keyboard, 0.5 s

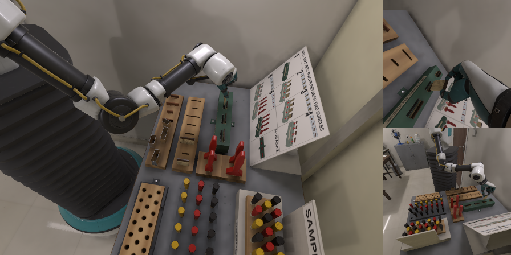R 154 588 601, 37 93 -1, 3 0 100, 17, tips 15 25 124, 16 69 125, 7 45 63, -11 43 56, -22 42 51. Base. Camera 704, 2 81 58, 100 -3 0

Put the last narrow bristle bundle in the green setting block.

> d3 w2 e5 x16
